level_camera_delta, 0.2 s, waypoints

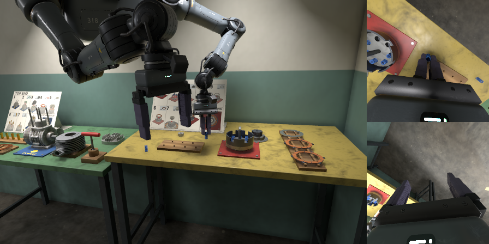R -42 156 480, 4 100 -1, -79 3 -62, 94. L 81 329 926, 3 98 -21, -99 0 -13, 12. Base. Camera 431, -1 29 96, 100 4 0

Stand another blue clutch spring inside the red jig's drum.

R500500500 L600490500500496500488 B500500500
